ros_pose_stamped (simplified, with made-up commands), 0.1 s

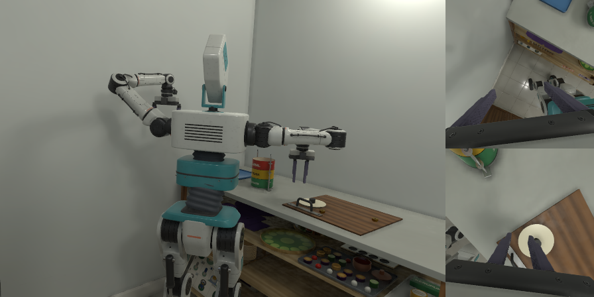R 373 -417 123, 1 0 -100, 15 -99 0, 44. L 331 341 363, 0 0 -100, 0 -100 0, 128. Base. Camera -1365 -388 527, 96 22 -15, 23 -97 6
right_pose: {position: {x: 0.3726, y: -0.4167, z: 0.1233}, orientation: {x: -0.997, y: -0.073, z: -0.003, w: 0.002}}
right_gripper: {position: 0.0444}
left_pose: {position: {x: 0.3307, y: 0.3408, z: 0.3631}, orientation: {x: 1.000, y: 0.000, z: 0.000, w: 0.001}}
left_gripper: {position: 0.1280}
base: {forward: 0.0000, left: 0.0000, turn_left: 0.000}

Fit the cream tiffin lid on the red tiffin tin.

right_pose: {position: {x: 0.3556, y: -0.4594, z: 0.1043}, orientation: {x: -0.999, y: -0.042, z: 0.001, w: 0.000}}
right_gripper: {position: 0.0504}
left_pose: {position: {x: 0.3306, y: 0.3408, z: 0.3631}, orientation: {x: 1.000, y: 0.000, z: 0.000, w: 0.000}}
